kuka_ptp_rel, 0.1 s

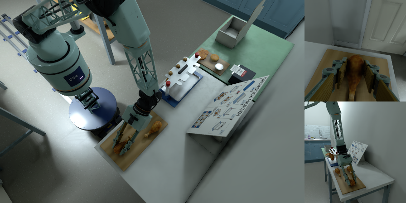R joints -12 55 115 -73 53 -12, 708 -121 39, 3 -77 -64, -100 -4 0, 42. Torso joints 224. Base. Camera 982 -157 956, -32 35 -88, 74 67 -1

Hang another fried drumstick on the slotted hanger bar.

PTP_REL {A1 -0.14, A2 -0.75, A3 0.19, A4 0.48, A5 0.20, A6 -0.58}
GRIP(34.6)
